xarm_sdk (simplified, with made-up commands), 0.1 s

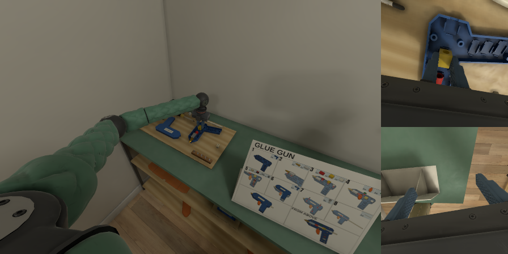R 645 -560 1168, 0 0 -100, 0 -100 0, 110. L 874 221 843, 0 0 -100, -15 -99 0, 21. Base. Head 20 40. Camera 143 26 1480, 71 26 -65, 34 -94 -1
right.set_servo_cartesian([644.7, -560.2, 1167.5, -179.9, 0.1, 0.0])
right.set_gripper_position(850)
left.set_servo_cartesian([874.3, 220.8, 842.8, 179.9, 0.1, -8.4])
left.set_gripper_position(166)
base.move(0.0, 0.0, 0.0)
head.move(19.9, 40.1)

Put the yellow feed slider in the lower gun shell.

right.set_servo_cartesian([644.5, -560.4, 1167.5, -180.0, 0.1, 0.0])
left.set_servo_cartesian([875.8, 221.1, 843.0, 179.9, 0.1, -8.4])
left.set_gripper_position(120)
